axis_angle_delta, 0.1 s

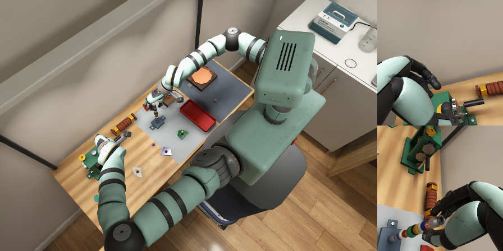R 426 138 995, 0 -1 -100, 50 87 -1, 20, tips 13 23 105, 20 56 105, 5 56 105. L 409 380 1053, 13 -35 -93, -93 -36 0, 14, tips 14 -21 90, 14 -58 92, 6 -36 62. Base. Camera -21 432 1970, 26 -31 -91, -71 -70 3

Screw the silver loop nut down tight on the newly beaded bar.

right position: 0.1 0.0 0.1; rotation: 0.02 0.02 1.00 23.8; gripper: 2.0; thumb: 0.0 0.0 0.0; index: 0.0 0.0 0.0; middle: 0.0 0.0 0.0
left position: 0.0 0.0 0.0; rotation: 1.00 0.05 -0.02 0.1; gripper: 1.4; thumb: 0.0 0.0 0.0; index: 0.0 0.0 0.0; middle: 0.0 0.0 -0.1
base: 0.0 0.0 0.0
